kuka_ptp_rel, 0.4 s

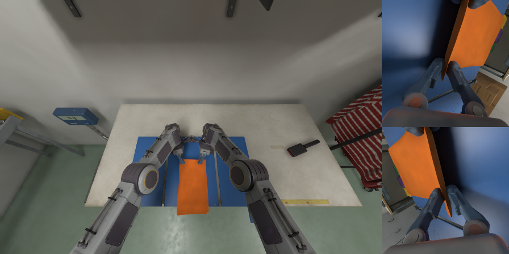R joints 87 -10 24 34 16 -87 -85, 407 -49 891, -61 24 -75, 78 0 -63, 4. L joints 83 -13 23 26 28 -91 -95, 407 44 891, -61 -24 -75, -78 0 63, 3. Torso joints 532. Base. Head 0 60. Camera 227 0 1559, 50 0 -87, 0 -100 0

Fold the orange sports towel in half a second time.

R: GRIP(14.5)
L: GRIP(14.5)
